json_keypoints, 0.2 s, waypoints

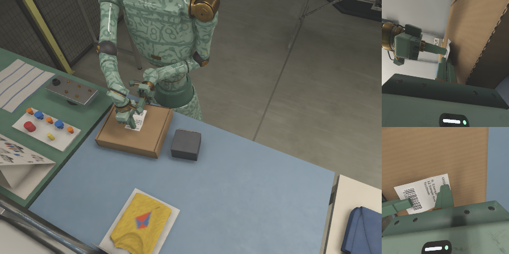R 547 63 78, 8 14 -99, 99 14 10, 0. L 458 46 83, 98 12 -14, -14 -1 -99, 0. Base. Camera 1064 587 1060, -51 -23 -83, -37 93 -3
{"right": {"points": [537.8, 45.5, 196.4, 537.3, 61.4, 77.0, 557.0, 64.1, 79.0]}, "left": {"points": [340.3, 31.8, 100.3, 456.7, 46.3, 72.9, 459.6, 46.5, 92.9]}, "base": [0.0, 0.0, 0.000]}

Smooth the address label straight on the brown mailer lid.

{"right": {"points": [538.2, 45.5, 195.9, 537.6, 61.4, 76.6, 557.4, 64.1, 78.5]}, "left": {"points": [340.2, 31.8, 100.0, 456.6, 46.2, 72.5, 459.5, 46.5, 93.1]}, "base": [-0.1, -0.1, 0.000]}
